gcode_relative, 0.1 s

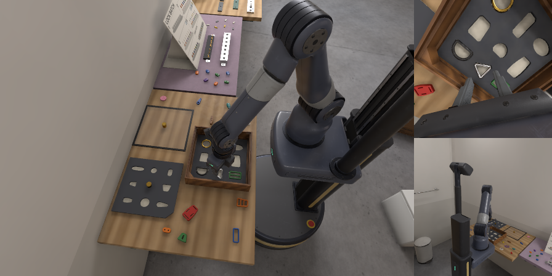R 375 179 63, 0 0 -100, -53 -85 0, 44. Base. Camera 382 596 871, 6 -56 -83, -99 -12 1

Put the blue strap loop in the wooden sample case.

G91 G1 X-7.1 Y18.9 Z5.5 A0.3 B0.0 C-4.9 S34.1
